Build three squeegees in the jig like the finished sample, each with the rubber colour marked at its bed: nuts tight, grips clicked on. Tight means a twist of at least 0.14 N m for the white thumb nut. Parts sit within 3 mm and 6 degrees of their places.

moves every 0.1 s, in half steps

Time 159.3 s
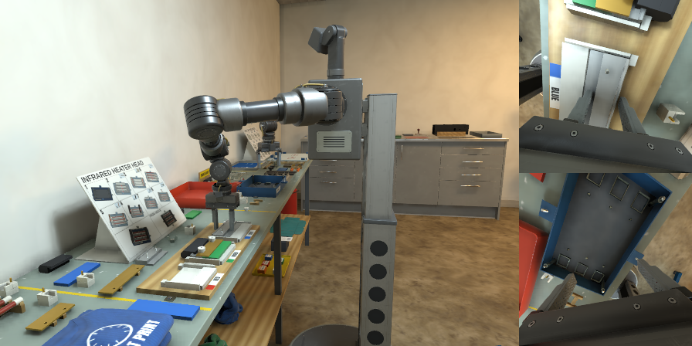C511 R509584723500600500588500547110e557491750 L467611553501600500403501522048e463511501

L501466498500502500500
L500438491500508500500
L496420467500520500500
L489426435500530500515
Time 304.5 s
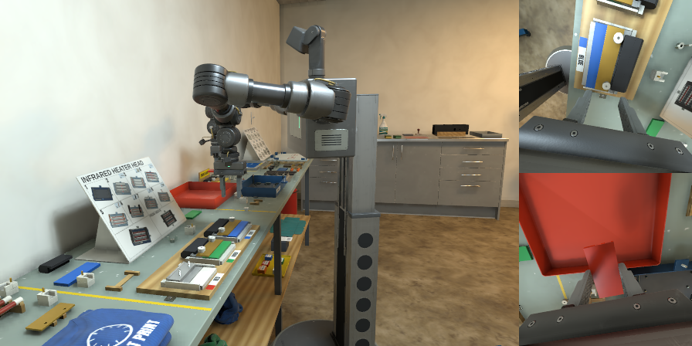C511 R445582687500600500504500600046e479493735 L473585566500600500402500522048e467489512

R484464402500438500500e441456432
R488470422500448500500e455468441
R493478444500462500500
R495486464498476499500
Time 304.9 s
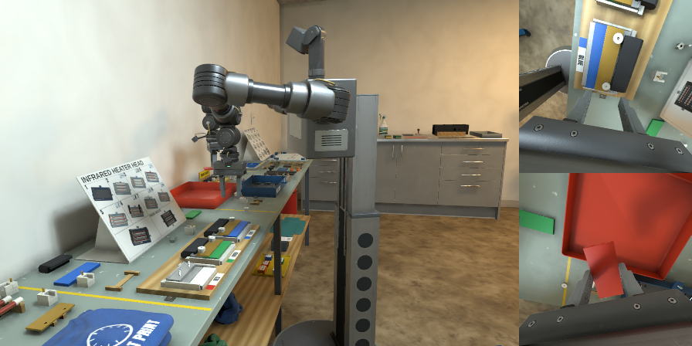C511 R443576672500600501470499595046e469485722 L473585566500600500402500522048e467489512

R499494484498490499500
hold
hold
hold
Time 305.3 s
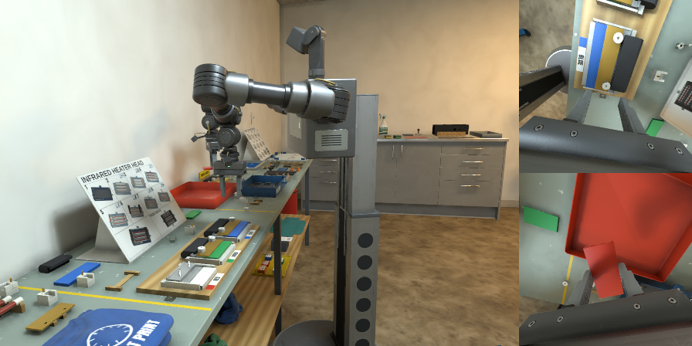C511 R442576671500600500468500595046e468485721 L473585566500600500402500522048e467489512

hold
B500500502
B500500507
B500500516
B500500525
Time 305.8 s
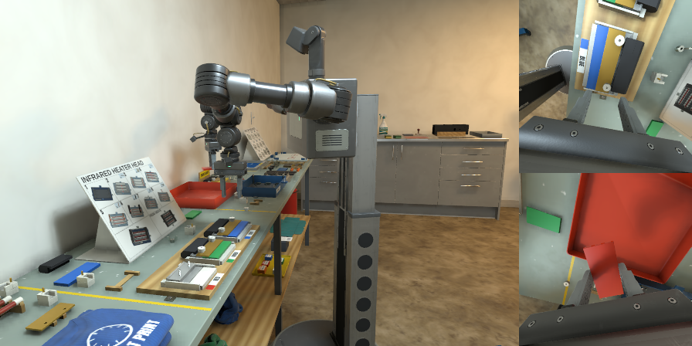C511 R441576669500600500466500594046e466485719 L474585564500600500402500519048e469489510

R498498495 B500500533
L502500496 B500500540
L502500496 B500500547
B500500554
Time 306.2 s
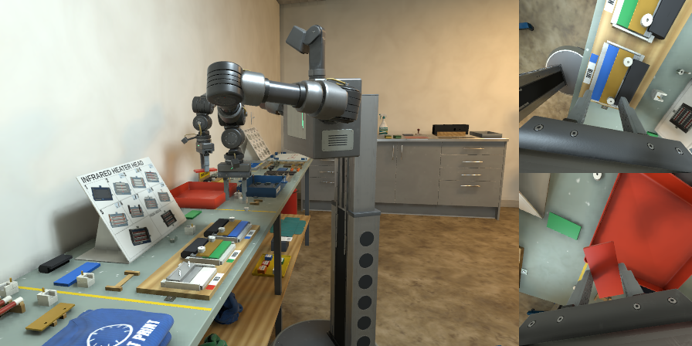C511 R434576653500600500455500589046e453485706 L479585553500600500400500508048e481489499

B500500561
B500500565
B500500570
R501500498 B500500576
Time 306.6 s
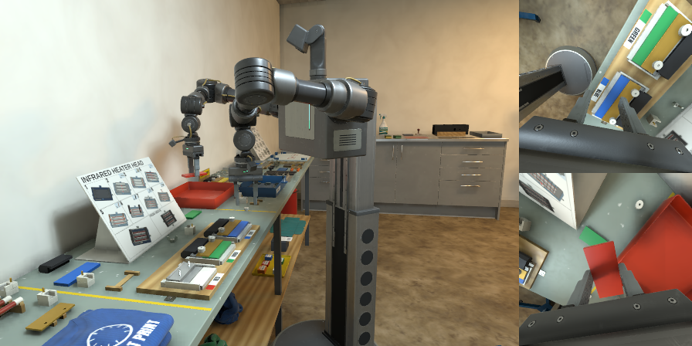C511 R426576626500600500439500579046e434485682 L490585537500600500401500488048e503489484

B500500578
R502498496 L503500499 B500500580
B500500582
R500498500499498502500 B500500583
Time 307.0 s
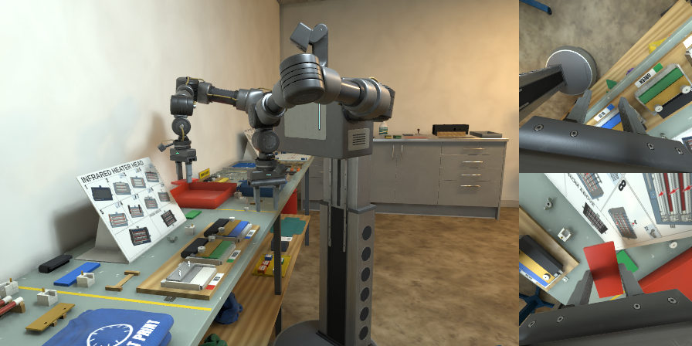C511 R425576591500600500422500562046e419485647 L508585520500600500406500465048e533489472

B500500583
R502498501500500500500 B500500582
B500500581
B500500576
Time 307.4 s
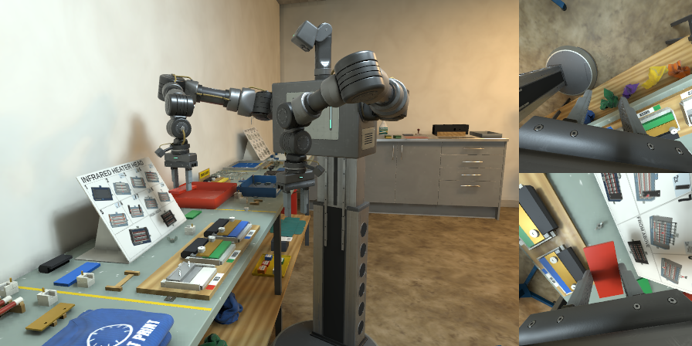C511 R432576556500600500408500540046e413485609 L530585508500600500418500443048e566489467

B500500574
B500500570
B500500565
R499500502 B500500559
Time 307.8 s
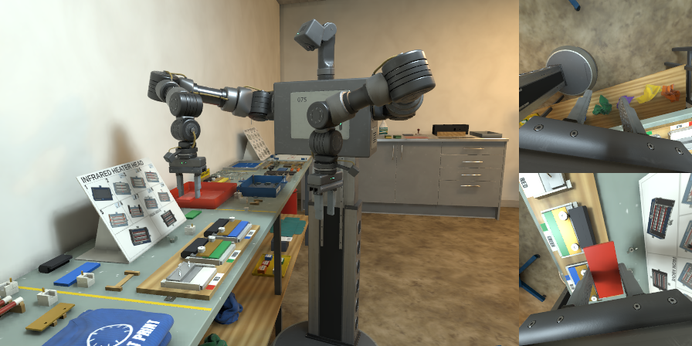C511 R444576529500600500402500520046e414485577 L551585502500600500432500427048e594489470

B500500552
B500500544
R498500504 L497498501 B500500538
B500500530
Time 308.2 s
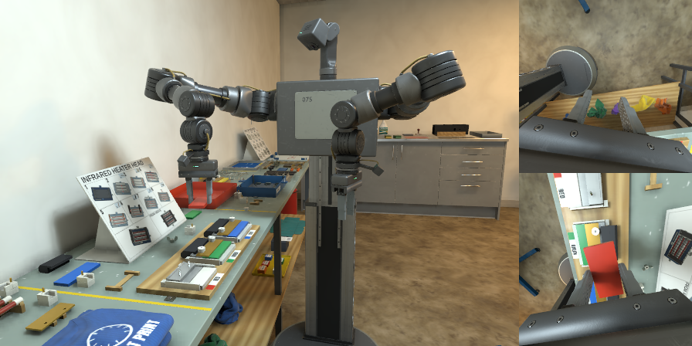C511 R456576512500600500400500506046e419485556 L565585501500600500443500418048e612489475

B500500523
B500500514
R499500502 L497500501
hold
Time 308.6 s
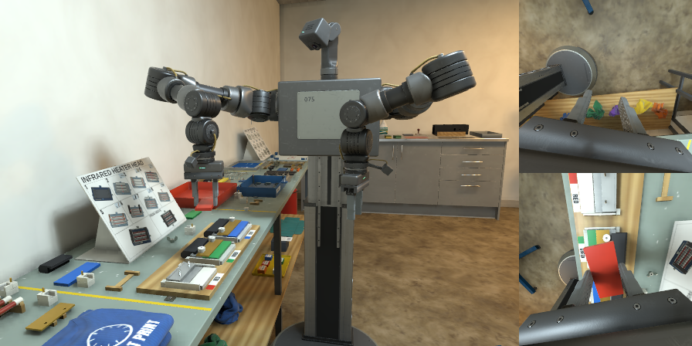C511 R460576507500600500400500501046e422485549 L569585501500600500447500415048e618489477

hold
R499498502
hold
hold
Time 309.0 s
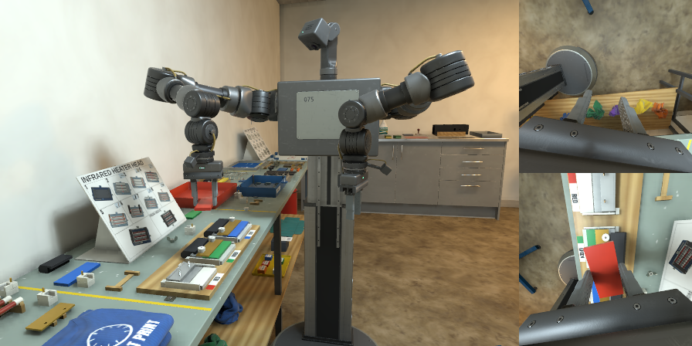C511 R460576508500600500400500502046e421485549 L569585501500600500447500415048e618489477

hold
R500500500
hold
hold
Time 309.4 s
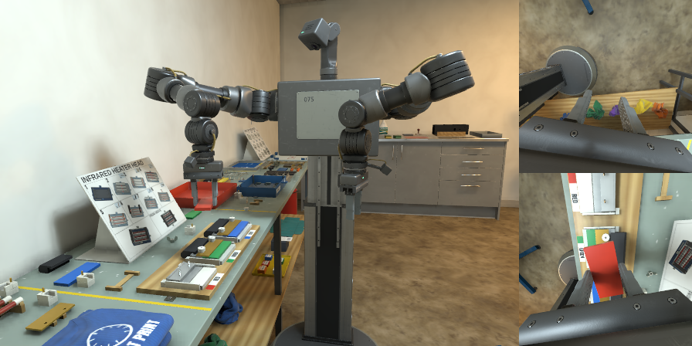C511 R460576508500600500400500502046e421485549 L569585501500600500447500415048e618489477

hold
R503510475500502500500
R504524444500504500500
R504538416500506500500
R505544401499508502500
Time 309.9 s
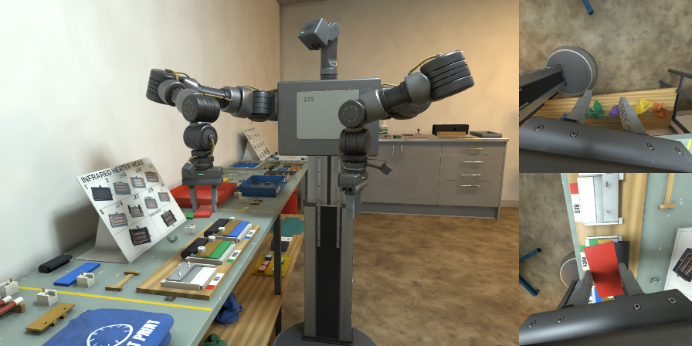C511 R460580498500600501400500504046e426488542 L569585501500600500447500415048e618489477

R507548392499508502500
R508548393497508501500
R507554397497510501500
R507560406497512501500e575544434
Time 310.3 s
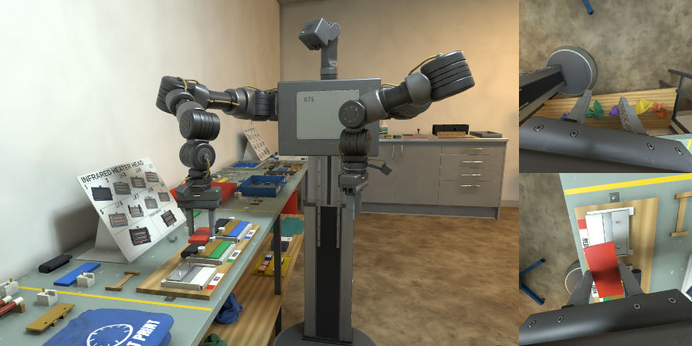C511 R462591476500600501401500510046e439496527 L569585501500600500447500415048e618489477

R504570431499514502500
R502574459497514501500
R500562482497512501500
R497542496497508501500
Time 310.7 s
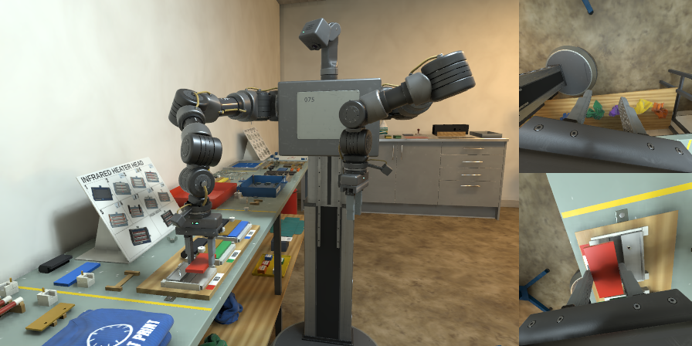C511 R462605466500600500402500520046e449506519 L569585501500600500447500415048e618489477

R497520501500504500500
R499506502500502500500
hold
hold
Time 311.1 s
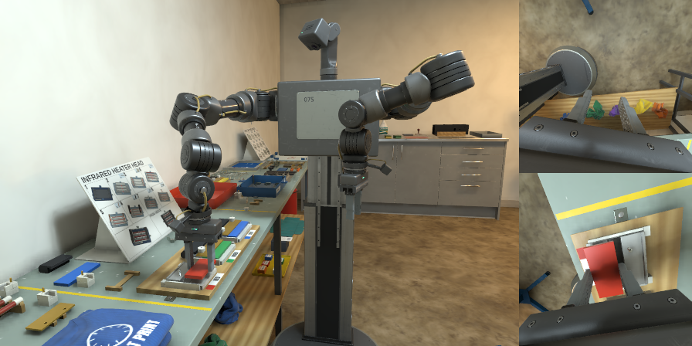C511 R462607466500600500402500522046e449508519 L569585501500600500447500415048e618489477

hold
R500508500
R500516500
R501518498
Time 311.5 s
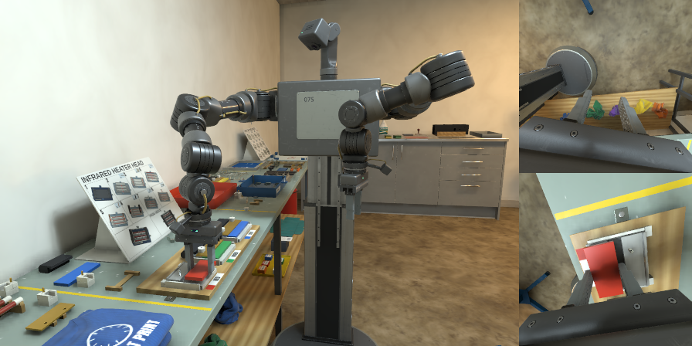C511 R462609466500600500402500522046e450509518 L569585501500600500447500415048e618489477

R501514498500500500514
R500508500500500500504
hold
R496502503500500500500
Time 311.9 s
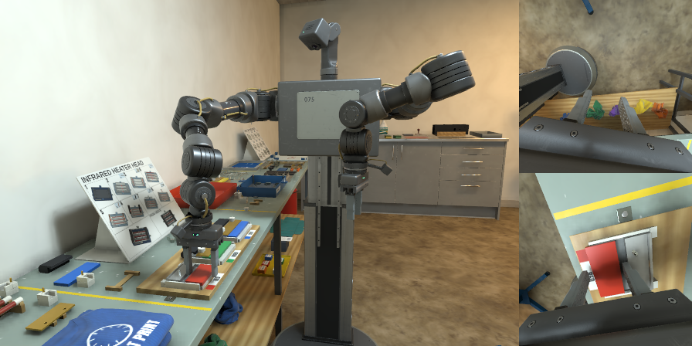C511 R463611466500600500402500521060e451511518 L569585501500600500447500415048e618489477

hold
hold
hold
hold
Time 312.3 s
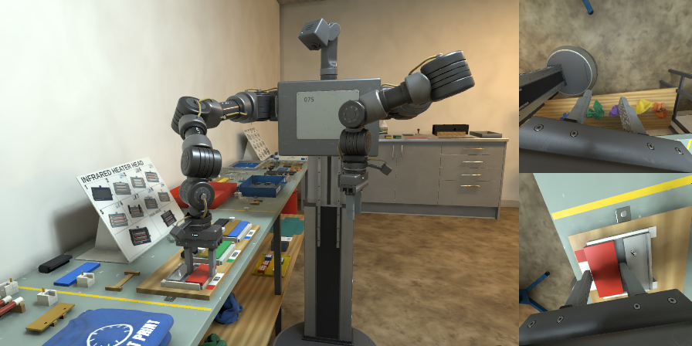C511 R462611466500600500402500521050e450511518 L569585501500600500447500415048e618489477

R500498500
hold
R500498500501500503500
R500496500503500512500
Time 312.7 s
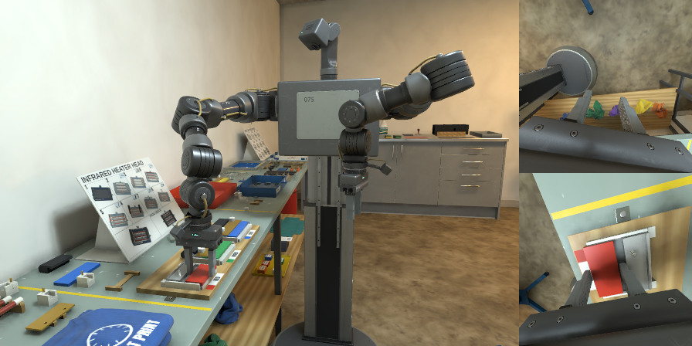C511 R462611466498600501402498521050e451511518 L569585501500600500447500415048e618489477

R499492502506500525500
R495490502504500524500
R489492504503500517500
R482496505
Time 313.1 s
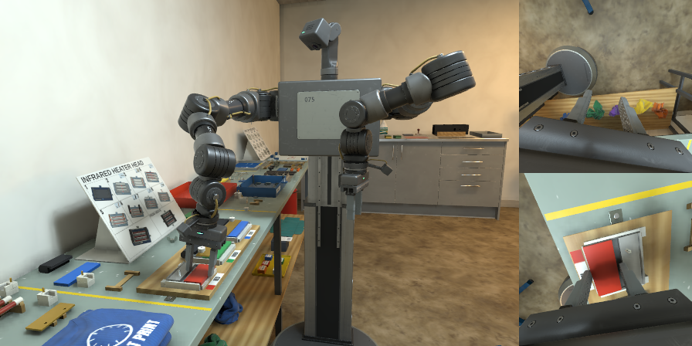C511 R461609466484599503404484521050e457509515 L569585501500600500447500415048e618489477

R480500504500500504500
R485500504501500503500
R495500502
R503498499
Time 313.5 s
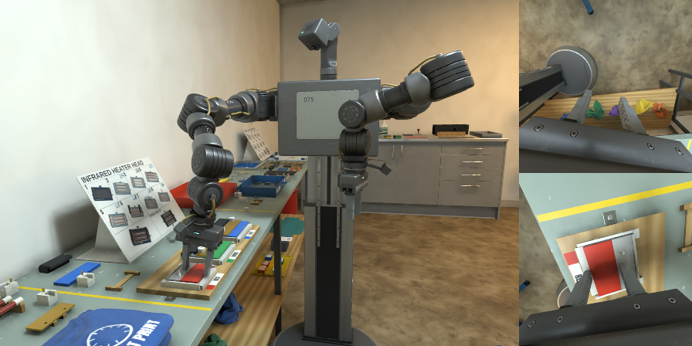C511 R458610467483599504404483521050e457509515 L569585501500600500447500415048e618489477

R505498498
hold
R502500501
hold
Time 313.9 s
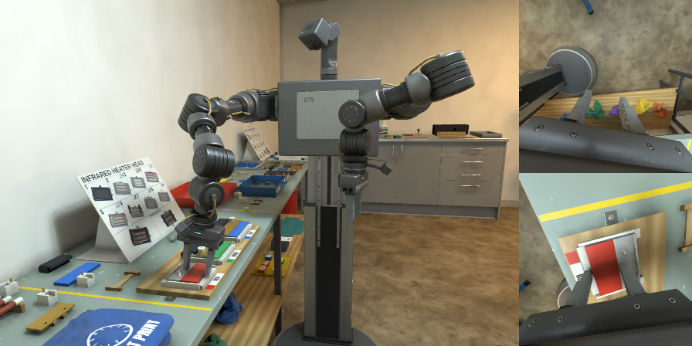C511 R459609467483598504404483521050e457509514 L569585501500600500447500415048e618489477

hold
hold
R503468499500498500500
R500438504500494500505
R486420524499490497500
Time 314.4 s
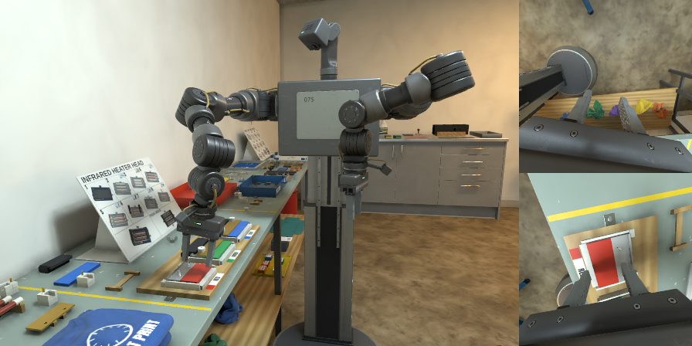C511 R459601467483598503403483518055e455505515 L569585501500600500447500415048e618489477

R466428553500490496500
R447446579499490493500
R435470595500492491500e398462585
R431482604500492491500
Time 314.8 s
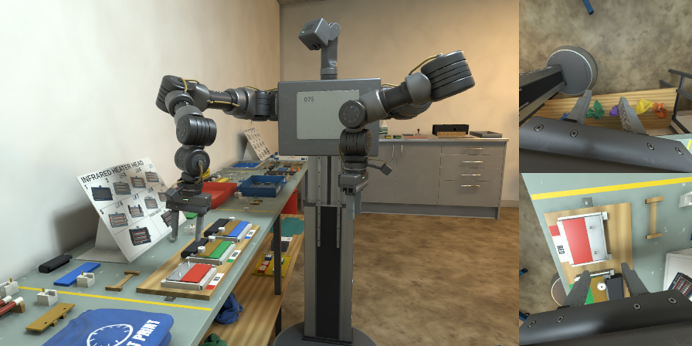C511 R448592484487599501402487512055e437494528 L569585501500600500447500415048e618489477

R431484604500494491500
R434484602500494491500
R433484604500494491500
R433484604500492491500
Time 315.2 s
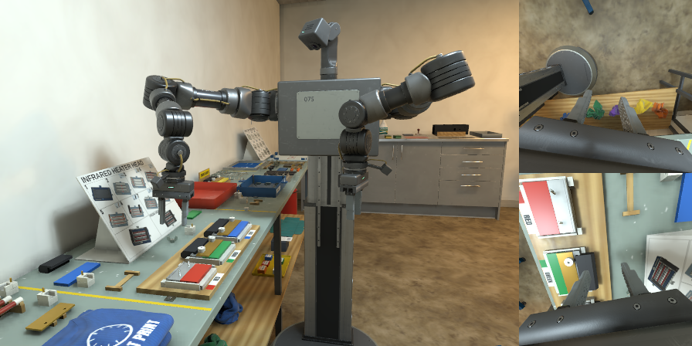C511 R434588505493600500400493507055e419492551 L569585501500600500447500415048e618489477

R433484604502494492500
R437484596502494492500
R446486585502494492500
R461490564501496494500
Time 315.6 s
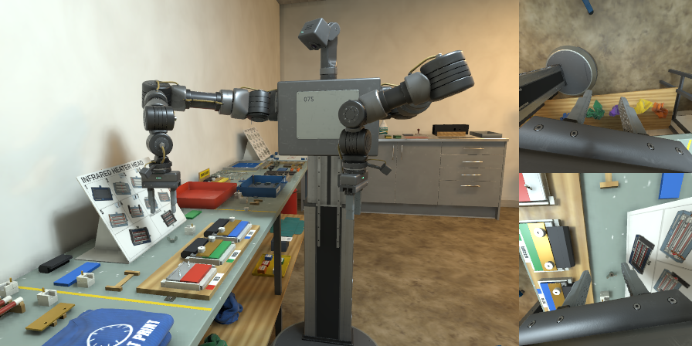C511 R422585524499600500400499503055e409493576 L569585501500600500447500415048e618489477

R474494541502498496500
R487498518
R496500505
hold
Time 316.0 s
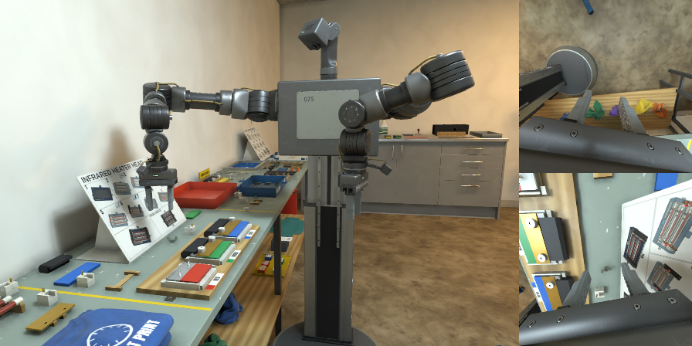C511 R420585527500600500400500502055e407494582 L569585501500600500447500415048e618489477

hold
hold
B502500500
B510500500
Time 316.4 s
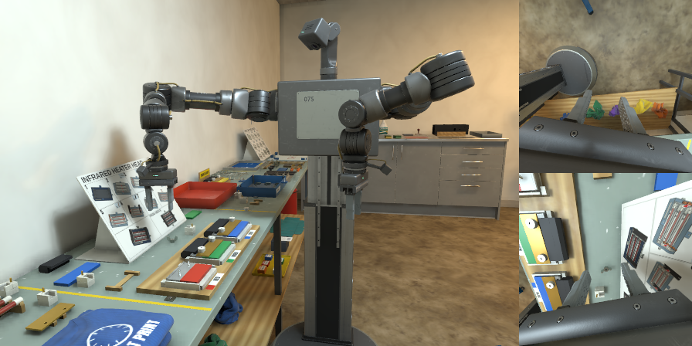C511 R420585527500600500400500502055e407494582 L569584501500600500447500415048e618489477

B520500500
B531500500
B540500500
B549500500
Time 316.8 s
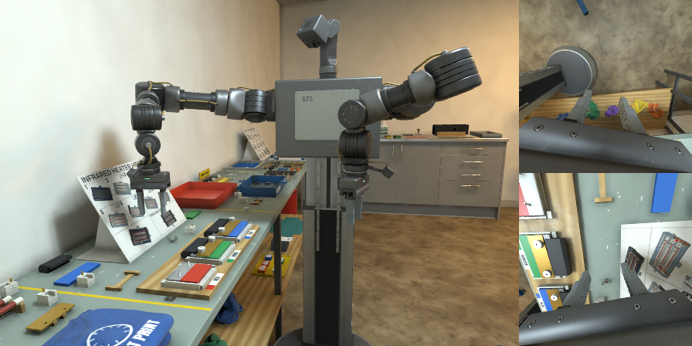C511 R416585512500600500400500502055e404494570 L565585486500600500447500415048e615489465

B556500500
B560500501
B564500501
B568500500
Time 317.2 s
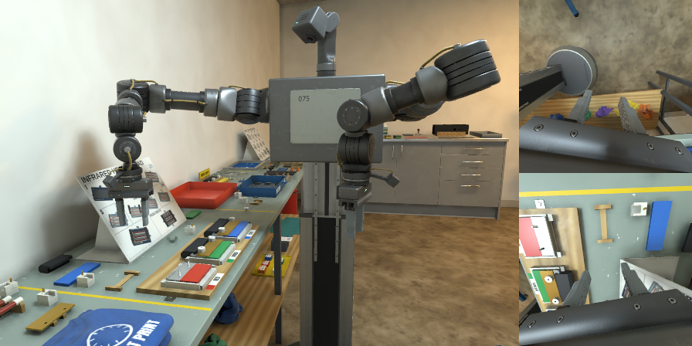C511 R411585486500600500400500502055e399494544 L560585460500600500447500415048e610489440

B569500500
B567500500
B563500500
B558500500
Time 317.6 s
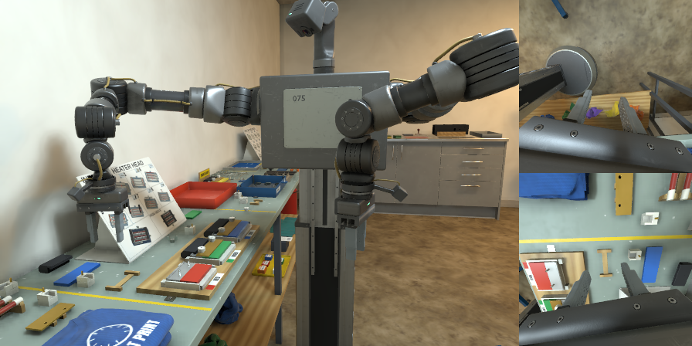C511 R404585458500600501400500502055e392494516 L553585432500600501447501415048e603489412

B552500501
B545500501
B535500500
B525500500
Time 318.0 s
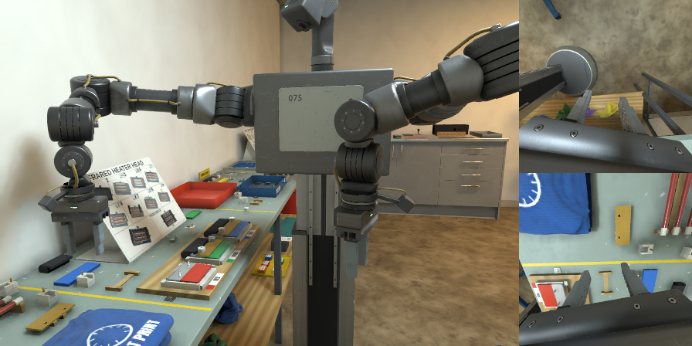C511 R401585440500600501400500502055e388494497 L550585414500600501447501415048e599489393

B514500500
hold
hold
hold
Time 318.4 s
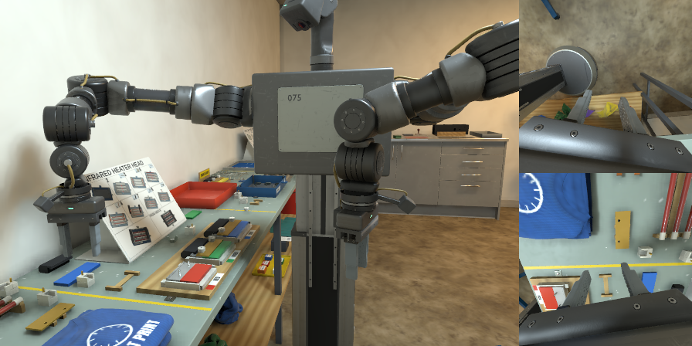C511 R400585439500600500400500502055e387494493 L550585413500600500447500415048e598489389

hold
hold
hold
hold
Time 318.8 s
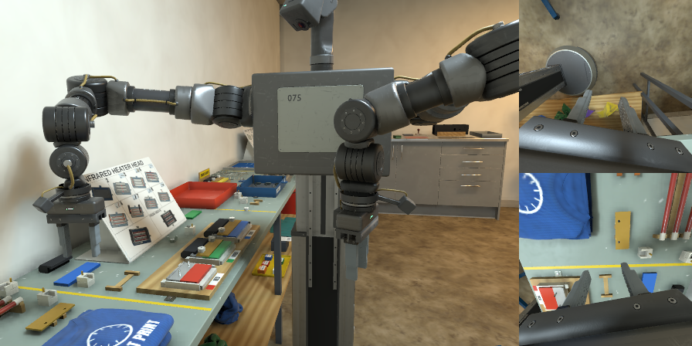C511 R400585438500600500400500502055e387494493 L549585413500600500447500415048e598489389

hold
R482512487500504500500
R459528470500506500500
R440544454500510500500
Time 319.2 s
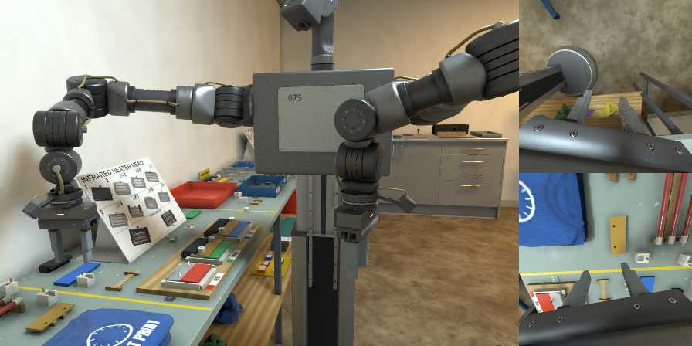C511 R395588435500600500400500505055e388495491 L550585413500600500447500415048e598489389

R434556449500514500500
R445566461499516502500e511540452
R466568478499516502500e507542466
R486554491497514501500
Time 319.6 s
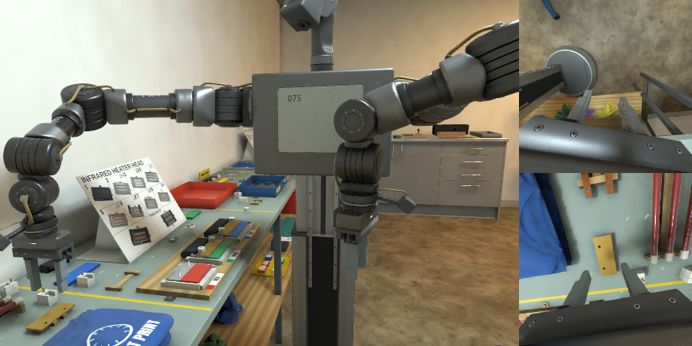C511 R385602428500600501401500516055e390502481 L549585413500600500447500415048e598489389

R497536496497510501500
R502520501
hold
hold
hold
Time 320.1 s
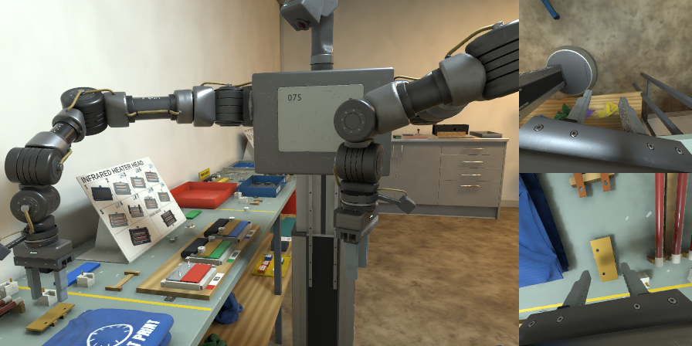C511 R385605428500600500402500519055e390504480 L549585413500600500447500415048e598489389

R499524497
R498546495
R499552497
R499538497
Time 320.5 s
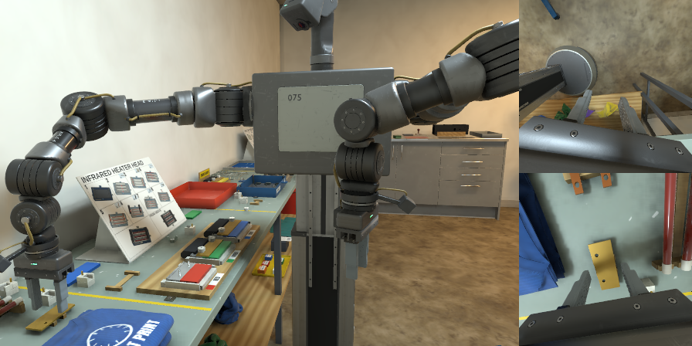C511 R385612427500600500402500519055e392508477 L549585413500600500447500415048e598489389

R500522500
R502508501
hold
hold
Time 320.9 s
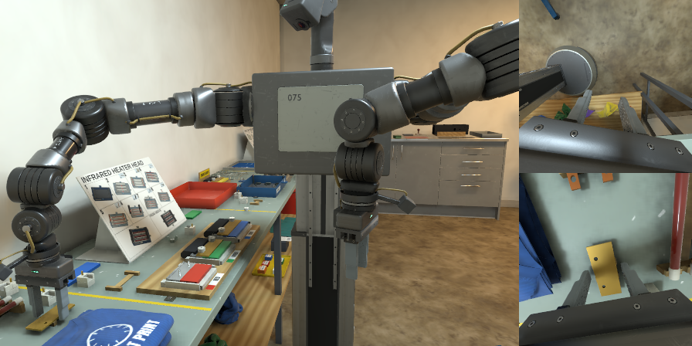C511 R385616427500600500402500519055e392510476 L549585413500600500447500415048e598489389

hold
R500500500500500500476
hold
hold
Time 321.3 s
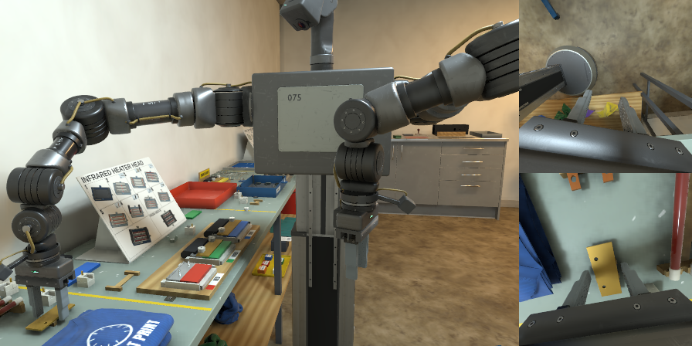C511 R385616427500600500402500519049e392510476 L549585413500600500447500415048e598489389

hold
R500500500
hold
hold
R500500500500500500490
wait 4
R500466500500504500500 L522500477
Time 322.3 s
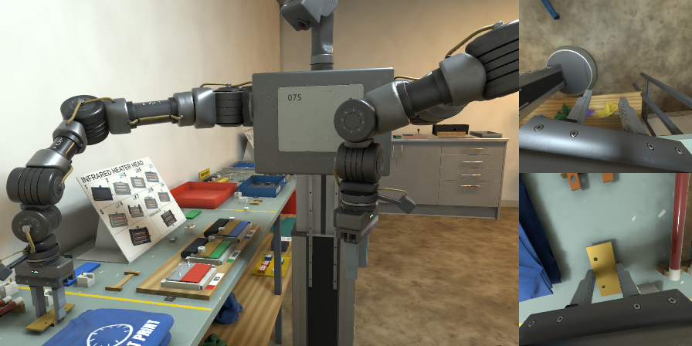C511 R385616427500600500402500519039e392510476 L549585413500600500447500415048e598489389

R502432501500506500500 L542500453
R518402500500514500500 L559500437
R542396495502524501500 L561500436
R578428490502540501500e500466500 L549500448
